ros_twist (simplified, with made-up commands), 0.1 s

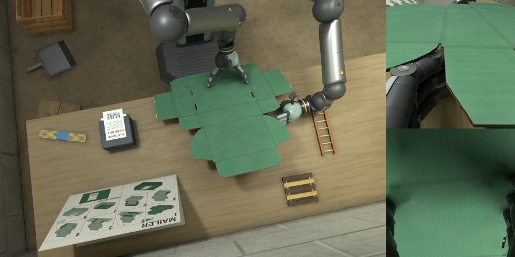R 454 31 880, 53 1 -85, -1 100 1, 126, tips 0 -77 144, 23 76 146, 0 74 147, -23 74 147. L 646 125 925, 8 -99 -11, -86 -1 -50, 0, tips 0 8 145, 23 -2 145, 0 -6 147, -23 -2 146. Base. Camera 846 -193 2009, -19 4 -98, 19 98 0

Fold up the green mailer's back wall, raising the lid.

right_twist: {linear: {x: 0.007, y: -0.001, z: -0.004}, angular: {x: 0.00, y: 0.42, z: -0.01}}
right_gripper: {position: 0.118}
right_thumb: {thumb_x: 0.000, thumb_y: 0.000, thumb_z: 0.000}
right_index: {index_x: 0.000, index_y: 0.000, index_z: 0.000}
right_middle: {middle_x: 0.000, middle_y: 0.000, middle_z: 0.000}
right_ring: {ring_x: 0.000, ring_y: 0.000, ring_z: 0.000}
left_twist: {linear: {x: 0.004, y: -0.007, z: -0.012}, angular: {x: 0.00, y: -0.09, z: -0.07}}
left_gripper: {position: 0.000}
left_thumb: {thumb_x: 0.000, thumb_y: 0.000, thumb_z: 0.000}
left_index: {index_x: 0.000, index_y: 0.000, index_z: 0.000}
left_middle: {middle_x: 0.000, middle_y: 0.000, middle_z: 0.000}
left_ring: {ring_x: 0.000, ring_y: 0.000, ring_z: 0.000}
cmd_vel: {linear: {x: 0.000, y: 0.000}, angular: {z: 0.00}}
